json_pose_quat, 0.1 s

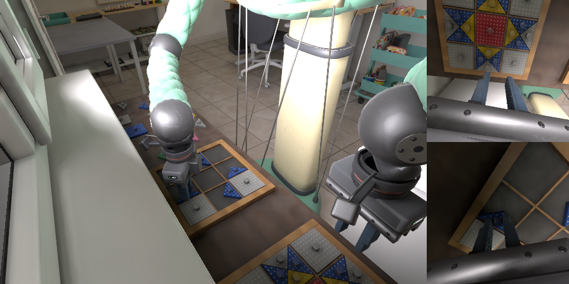R 547 329 34, 0 1 -100, -57 -82 0, 19. L 361 629 131, 0 -1 -100, 0 -100 1, 28. Base. Camera 636 751 502, -30 -74 -60, -90 42 -7
{"right": {"position": [0.547, 0.329, 0.034], "rotation": [0.003, -0.955, 0.298, 0.001], "gripper": 0.019}, "left": {"position": [0.361, 0.629, 0.131], "rotation": [0.003, 1.000, 0.001, 0.000], "gripper": 0.028}, "base": [0.000, 0.000, 0.000]}

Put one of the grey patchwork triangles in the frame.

{"right": {"position": [0.548, 0.329, 0.039]}}
